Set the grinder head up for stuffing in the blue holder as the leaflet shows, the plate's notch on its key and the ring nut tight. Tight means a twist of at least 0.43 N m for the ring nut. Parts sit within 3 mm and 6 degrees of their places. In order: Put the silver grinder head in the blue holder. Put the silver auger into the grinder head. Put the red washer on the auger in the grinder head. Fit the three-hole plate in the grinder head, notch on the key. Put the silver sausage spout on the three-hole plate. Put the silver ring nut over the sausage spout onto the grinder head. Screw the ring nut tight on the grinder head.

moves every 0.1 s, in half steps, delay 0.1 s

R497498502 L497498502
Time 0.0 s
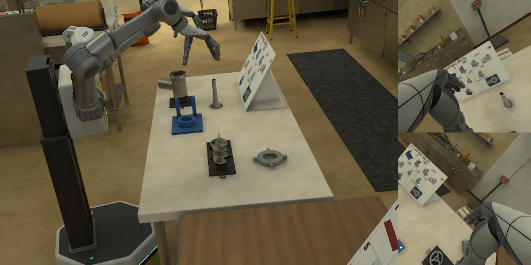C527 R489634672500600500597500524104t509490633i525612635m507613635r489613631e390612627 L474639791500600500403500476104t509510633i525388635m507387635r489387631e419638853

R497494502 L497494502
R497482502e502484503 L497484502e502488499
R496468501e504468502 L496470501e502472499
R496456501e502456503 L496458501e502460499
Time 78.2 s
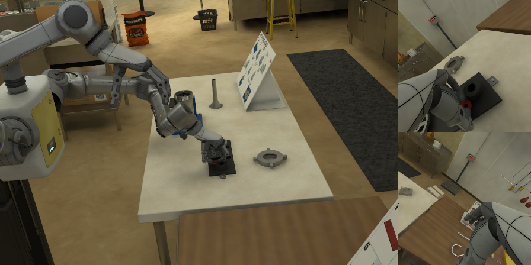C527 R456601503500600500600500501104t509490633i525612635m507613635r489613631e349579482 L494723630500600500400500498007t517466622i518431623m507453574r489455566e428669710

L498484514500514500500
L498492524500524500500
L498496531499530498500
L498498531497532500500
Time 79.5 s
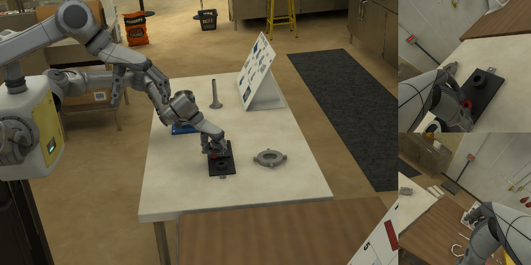C527 R456601503500600500600500501104t509490633i525612635m507613635r489613631e349579482 L494721639500600500405500532007t517465622i518431623m507453574r489455566e422664722

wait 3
Lt500499500i500502500
Lt500499500i500501500
Lt500501500i500499500
hold
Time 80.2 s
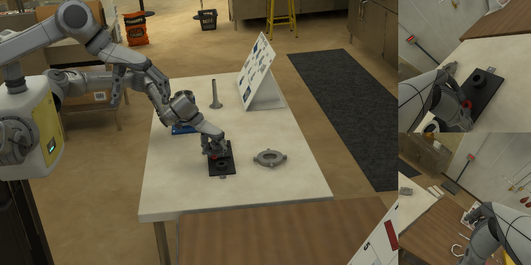C527 R456601503500600500600500501104t509490633i525612635m507613635r489613631e349579482 L494722639500600499405500532007t517466623i518432624m507453574r489455566e421665723

Lt500502500i500498500
Lt499506500i499495500m500500503r500501502
Lt499509500i499492500m500500504r500501504
Lt499509500i499492500m500500505r500501504
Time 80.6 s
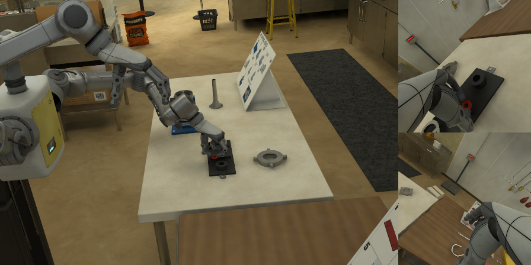C527 R456601503500600500600500501104t509490633i525612635m507613635r489613631e349579482 L494722639500600499405500532010t517468623i518429623m507453574r489456566e421665723

Lr500500503
Li500499500m500500502
hold
Lm500500501
L498490501500504500500e504484499
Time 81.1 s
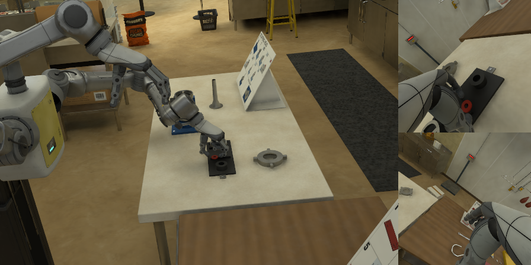C527 R456601503500600500600500501104t509490633i525612635m507613635r489613631e349579482 L494722639500600499405500532023t515476623i517422623m507453580r489456571e421665723

L498476501501510502500e506474501
L498470501501520502500e502470506
L498476501500528500500e500472507
L498482501499534498500
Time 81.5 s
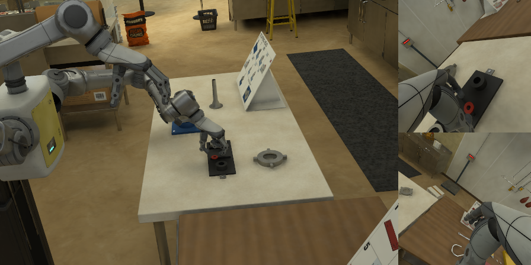C527 R456601503500600500600500501104t509490633i525612635m507613635r489613631e349579482 L494719638500600500408500539023t515477623i517422623m507453580r489456571e422660723

L498484501500536500500
L498482501500534500500
L498484501500534500500
L498484501500536500500
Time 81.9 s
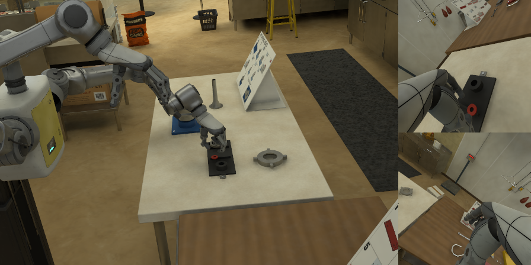C527 R456600503500600500600500501104t509490633i525612635m507613635r489613631e349579482 L494715638500600501421500561023t515477623i517422623m507453580r489456571e421654725

L498484501498536501500
L498482501498534501500
L498484501500530500500
L498488501500522500500
